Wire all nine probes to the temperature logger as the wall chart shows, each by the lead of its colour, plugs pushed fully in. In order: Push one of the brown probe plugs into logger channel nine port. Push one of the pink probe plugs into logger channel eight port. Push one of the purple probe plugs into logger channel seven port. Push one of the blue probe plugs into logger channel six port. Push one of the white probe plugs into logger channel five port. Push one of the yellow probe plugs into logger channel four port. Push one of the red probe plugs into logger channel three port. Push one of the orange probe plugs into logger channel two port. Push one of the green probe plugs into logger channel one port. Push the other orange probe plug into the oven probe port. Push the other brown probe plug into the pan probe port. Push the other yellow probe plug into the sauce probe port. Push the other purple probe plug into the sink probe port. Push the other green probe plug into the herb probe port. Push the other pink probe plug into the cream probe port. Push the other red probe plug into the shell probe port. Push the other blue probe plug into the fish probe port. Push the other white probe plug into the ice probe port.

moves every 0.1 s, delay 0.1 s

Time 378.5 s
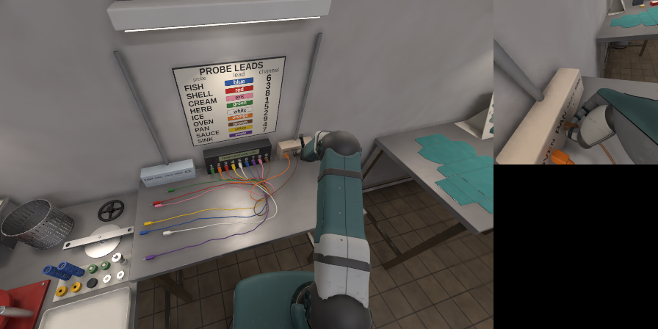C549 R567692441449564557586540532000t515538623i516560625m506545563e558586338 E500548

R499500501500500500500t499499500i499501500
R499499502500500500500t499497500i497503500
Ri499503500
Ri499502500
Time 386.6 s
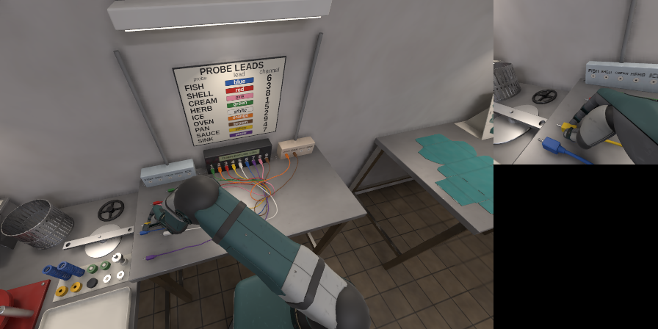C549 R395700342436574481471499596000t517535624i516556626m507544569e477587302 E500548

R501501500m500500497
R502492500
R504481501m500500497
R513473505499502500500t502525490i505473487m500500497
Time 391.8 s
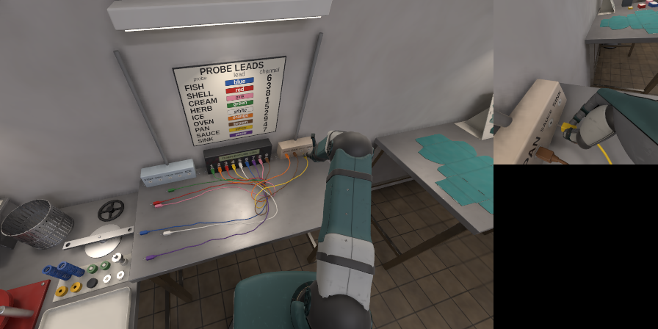C549 R581692437453568556588541524002t517534624i516556626m507545562e564585336 E500548

hold
hold
R499499503501499499500
R499499506501498499500
R499500506
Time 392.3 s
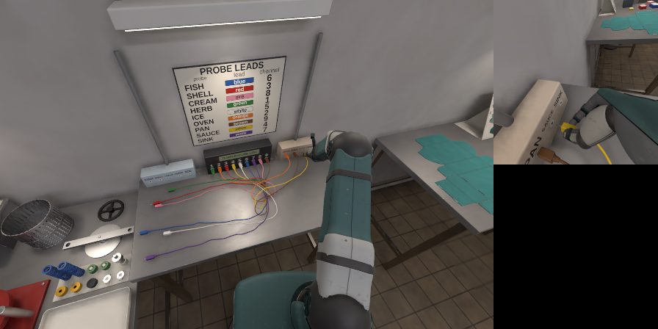C549 R581692438453568556588541524002t517534624i516556626m507545562e564585337 E500548

R499501505
R499500505
R499500505
R498500505
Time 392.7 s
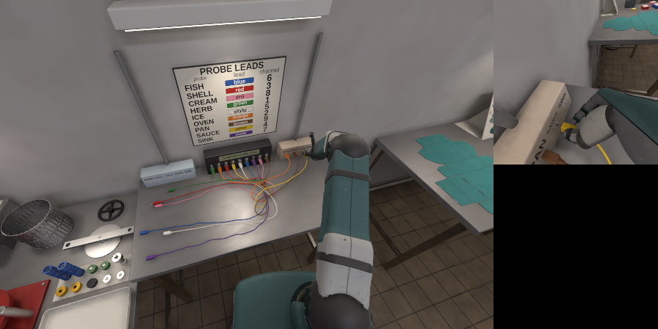C549 R581692440452568555588540525002t517534624i516556626m507545562e564587337 E500548

R498499505
Rt502517494i503482493m500500501
Rt502520493i504479491
Rt503523491i505476489
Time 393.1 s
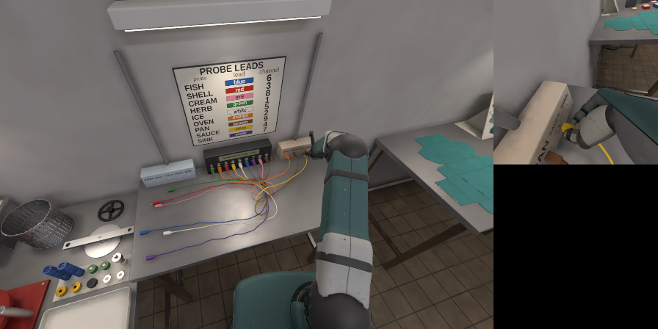C549 R580692442452568555588541526001t516534624i516556626m507545562e564588338 E500548

Rt503526489i505473487
Rt504531486i507469483
R497500503t504532485i507468482
R496500505500500501500
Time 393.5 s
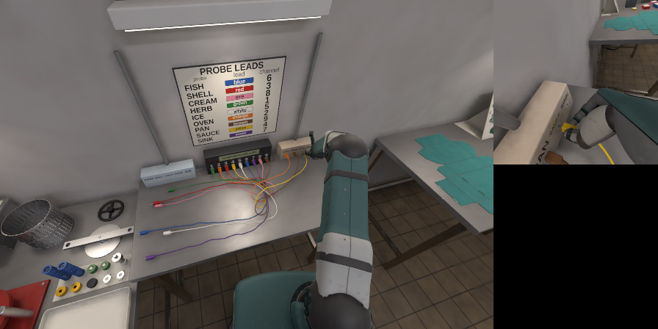C549 R580692442452568555588541526001t516535624i516556626m507545562e564588338 E500548

R495500506
R495499506
R495498507
R494499508
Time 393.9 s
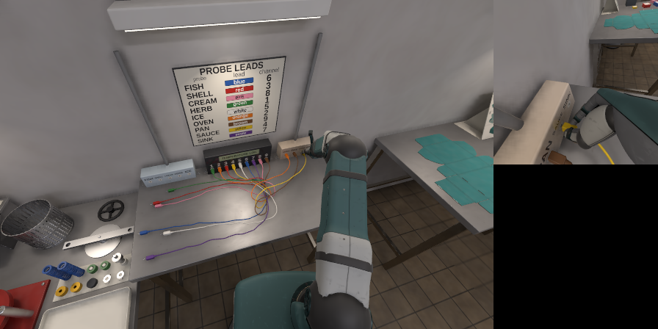C549 R579692443452568555587542525001t516535624i516557626m507545563e563589339 E500548

R493499509
R493499510501500501500
R494500507
Rt504530486i507466481
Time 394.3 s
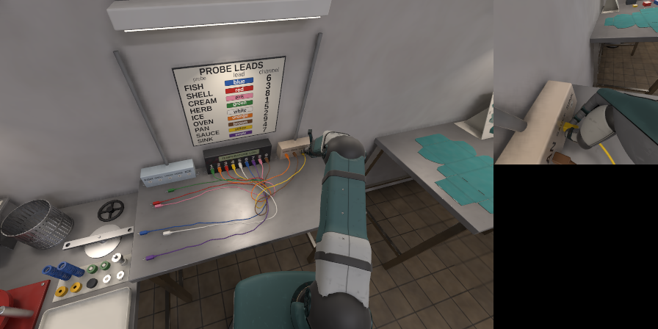C549 R578692444451568555587542525000t515537623i516558626m507545563e563590339 E500548

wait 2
R497500503t502515495i503481493
R499500501500500500500t501500500i500499500
R499500501t500498500i500502500
R499500501t500496500i500504500
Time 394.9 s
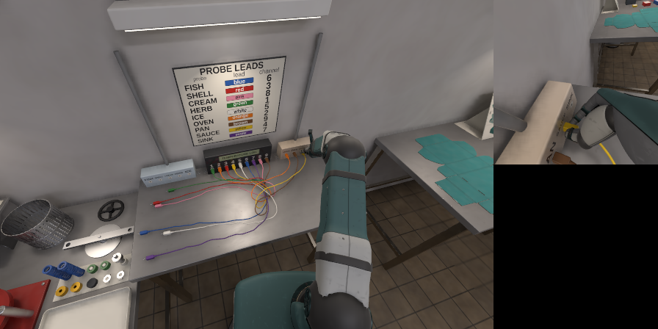C549 R579691444452568556587542524001t514536624i515559626m507545563e563590339 E500548

Rt500493500i499506499m500500502
Rt501493501m500498507
Rt501497501i500503499m500499504
R501499498t501497501i500502500m499499506
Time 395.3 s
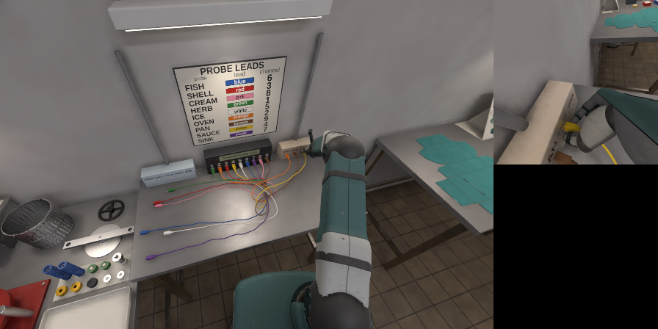C549 R579691444452568555587542524010t514530624i515565626m507545565e563590339 E500548

R505492493500501500500i500501500m499500505
R508482487m500500505
R509474480501501499500m500500502
R507468476502501498500m500500502
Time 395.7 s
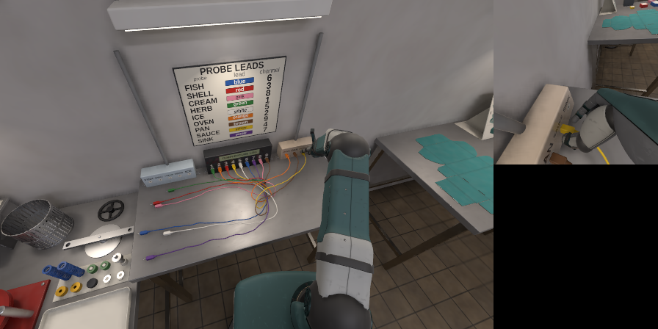C549 R581688441452568556588542523013t515527625i515567626m506544572e564585336 E500548

R500466471502499498500
R492468468501498498500
R478479467501496498500
R465491468502493497500
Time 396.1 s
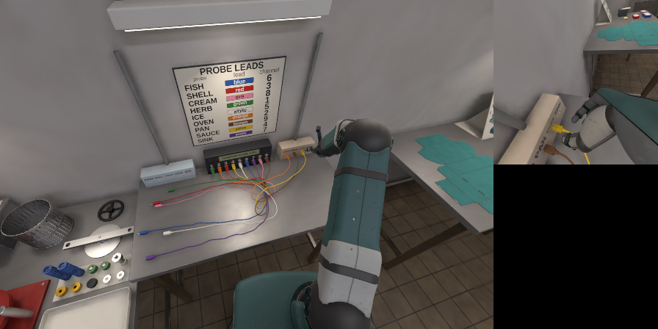C549 R582673429454567558589539525013t515527625i515567626m506543574e563568327 E500548

R459499470502492497500
R457501471501492498500
R456502471501491498500
R456502471501491498500
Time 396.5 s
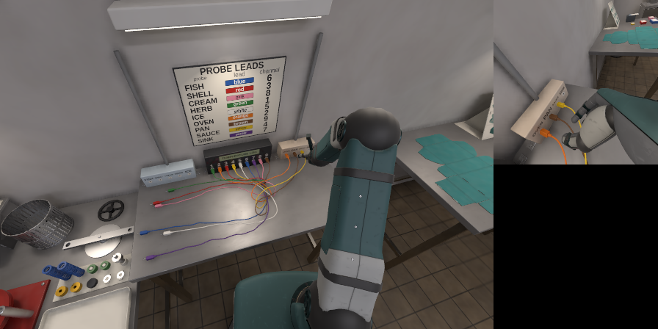C549 R566671415451567555587534536013t515527625i515567626m506543574e556558320 E500548

R456502472502491498500
R455502472502490498500
R455502472502490498500
R455502472502489499500
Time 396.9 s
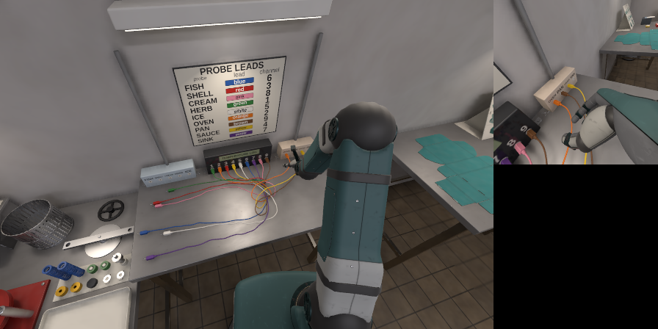C549 R547672401446568550582530549013t515527625i515567626m506543574e549553316 E500548

R454502473502489499500
R454503474502488499500
R454502475502488498500
R453501475502487499500
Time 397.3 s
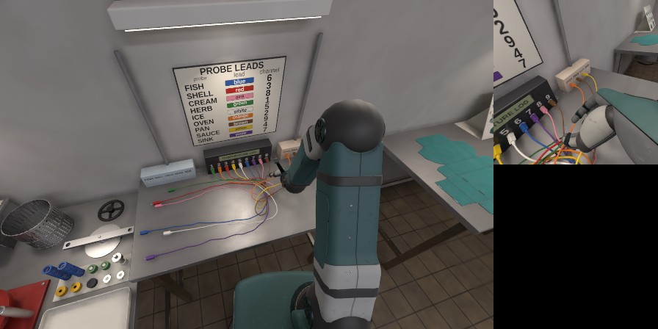C549 R528673389440568542573526563013t515527625i515567626m506543574e542551313 E500548

R452502475502487499500
R452502476503486499500
R452502477503486499500
R452502476502486499500
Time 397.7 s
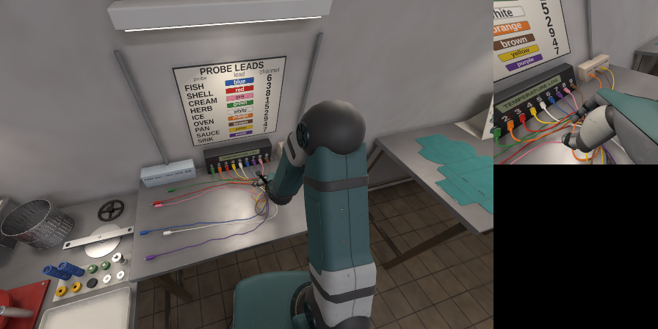C549 R509674378434568533560521577013t515527625i515567626m506543574e533550311 E500548

R452502476502486499500
R452502475503486500500
R453502474503486500500
R454502473502486500500
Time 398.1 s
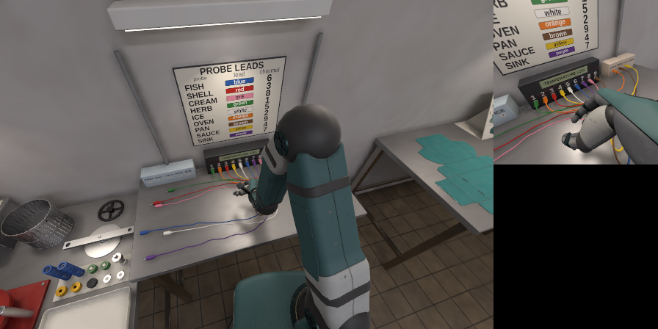C549 R489675367430568521543517589013t515527625i515567626m506543574e524551309 E500548

R455502472502486500500
R455502470503486500500
R456501469503486500500
R457501468503486500500
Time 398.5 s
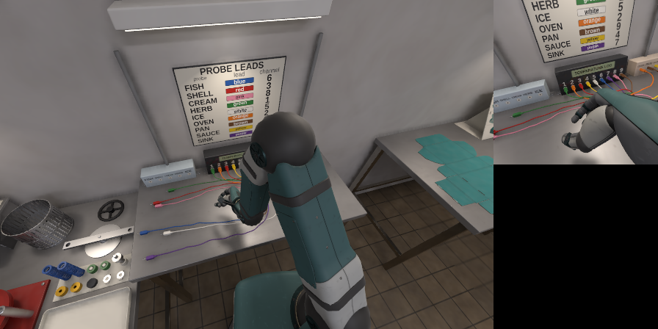C549 R470676354427568509524513596013t515527625i515567626m506543574e514552306 E500548

R458501467503486500500
R458502465503486500500
R459502465503486501500
R460502465503486501500
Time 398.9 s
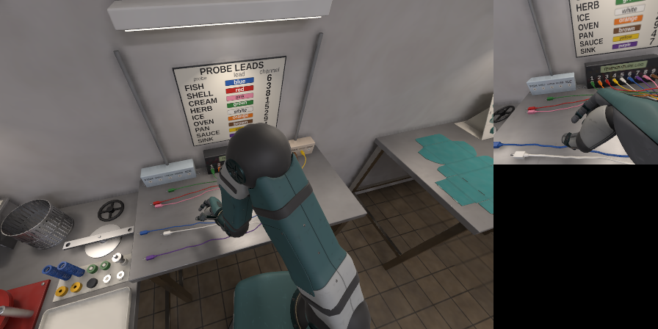C549 R452676339427568496502508600013t515527625i515567626m506543574e505554300 E500548

R461505464503487501500
R461509465503487501500
R465515469503489501500
R471520474502490501500
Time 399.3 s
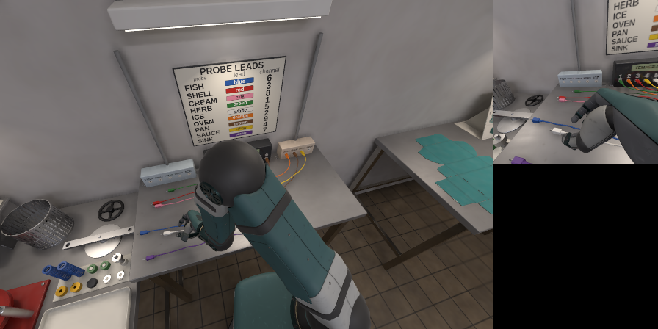C549 R436679324428568485482503598013t515527625i515567626m506543574e495558295 E500548

R478521479502492501500
R484518483501494501500
R489513487500496501500
R492509492500498500500
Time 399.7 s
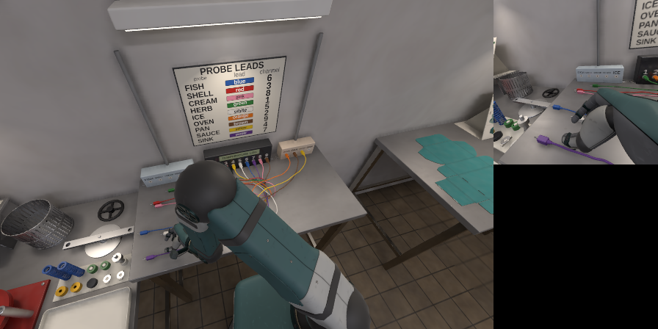C549 R426687314430568479471500596013t515527625i515567626m506543574e485567293 E500548

R496505496500499500500
hold
hold
hold
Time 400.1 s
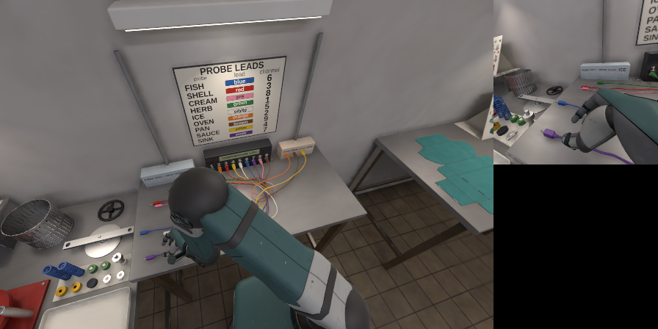C549 R424690312430568477468500595013t515527625i515567626m506543574e482569292 E500548

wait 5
R493505498500499500500
R484511496500497500500
R480515494500497500500
R479515494500497500500
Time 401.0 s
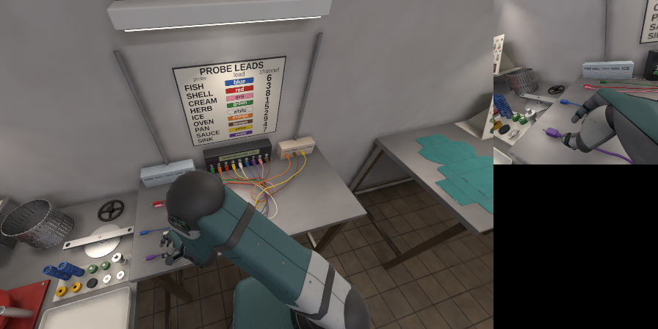C549 R421692311431568476467500594013t515527625i515567626m506543574e480572292 E500548

R481514495500497500500
R484513495500498500500
R488511496500498500500
R491508497
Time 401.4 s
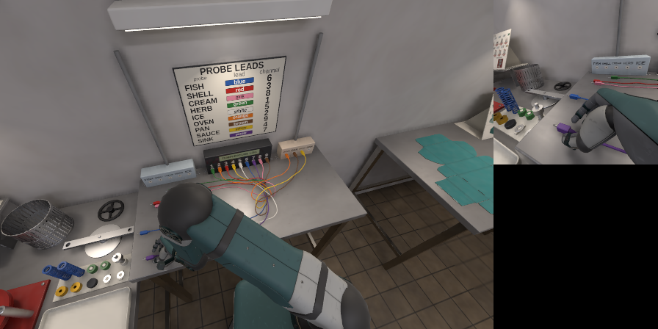C549 R412699309432568473463500593013t515527625i515567626m506543574e475579291 E500548

R496504499
hold
R500503500t498506500i500495500
hold
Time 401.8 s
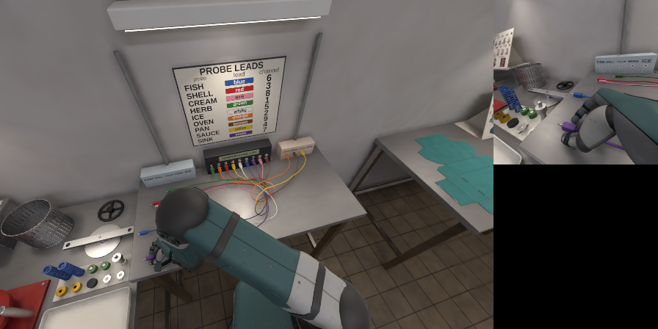C549 R410700308432567472462499592013t517527625i515566625m506543574e474581290 E500548

Ri500494500
Rt498506500i500494500
Rt498506499i500493499
Rt498507499i500493499
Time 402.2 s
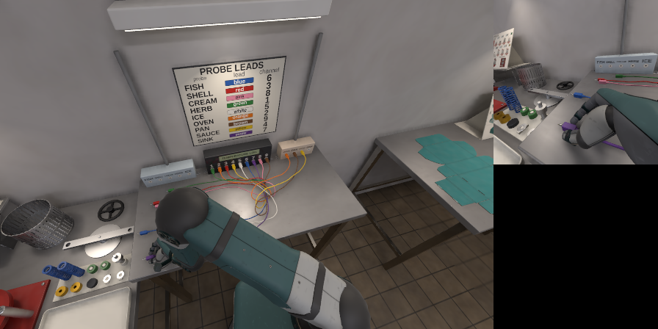C549 R410700308432567472462499592005t517532625i516562626m506544574e474581290 E500548

Rt498503499i500497499
Rt500514495i503486495m500500499
Rt502526489i505474488m500500497
Rt502534484i506467483
